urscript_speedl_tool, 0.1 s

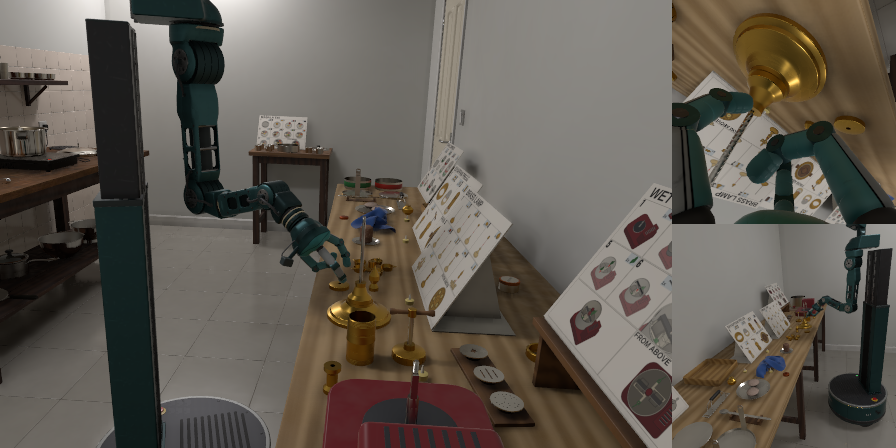R 17 434 1127, 58 81 11, -33 11 94, 56, tips 0 -42 146, -19 -11 99, -39 22 153. Base. Camera 535, 1 26 96, 100 -4 0

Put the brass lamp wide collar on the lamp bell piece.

speedl(in_tool([-0.003, 0.207, -0.017, -0.01, 0.22, 0.32]), a=5)
rq_move(158)
set_thumb([0.000, 0.000, 0.000])
set_index([0.000, 0.000, 0.000])
set_middle([0.000, 0.000, 0.000])
set_base([0.000, 0.000, 0.00])
